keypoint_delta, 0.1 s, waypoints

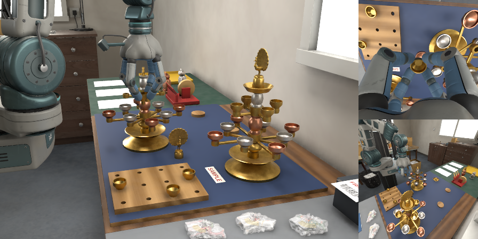R -100 244 919, 0 100 0, 44 0 90, 26, tips 0 -22 156, 23 0 156, 0 23 156, -22 0 156. Base. Camera 460, 0 33 94, 100 0 0

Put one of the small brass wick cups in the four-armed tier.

R504475556506500513492500487t500506498i492500497m500491496r510500496 B500500499
